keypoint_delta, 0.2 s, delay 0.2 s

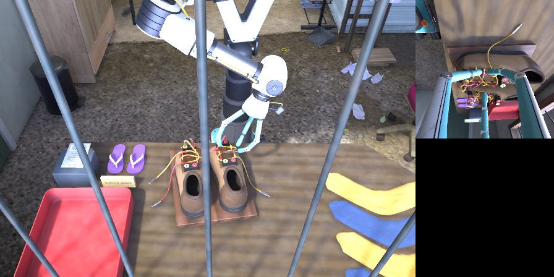R 81 905 830, -33 93 -14, -35 -26 -90, 47, tips 0 -15 199, 13 8 200, -52 30 199. Base. Camera 1835, -1 72 69, 100 2 0

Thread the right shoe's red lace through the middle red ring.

R495504497510502506498501502t500500500i500500500m500501500 B500500500
